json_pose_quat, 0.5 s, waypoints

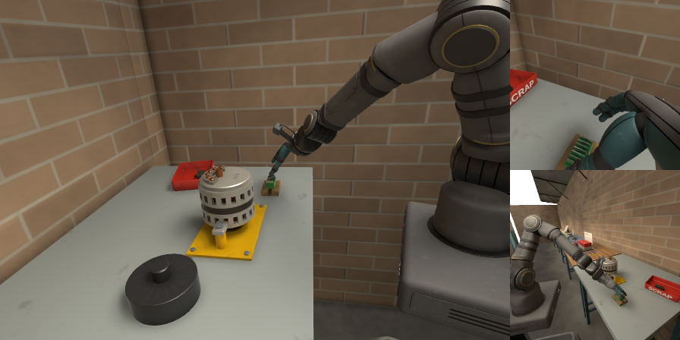R 518 -67 76, 58 18 -80, 29 -96 0, 74, tips 13 -4 104, 18 83 105, 3 83 106. Camera 203 611 390, 45 -80 -39, -88 -46 -7
{"arm": {"position": [0.518, -0.067, 0.076], "rotation": [0.047, -0.937, -0.141, -0.316], "gripper": 0.074, "thumb": [0.013, -0.004, 0.104], "index": [0.018, 0.083, 0.105], "middle": [0.003, 0.083, 0.106]}}

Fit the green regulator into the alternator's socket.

{"arm": {"position": [0.514, -0.067, 0.069], "rotation": [0.045, -0.938, -0.139, -0.314], "thumb": [0.013, -0.004, 0.105], "middle": [0.003, 0.082, 0.106]}}
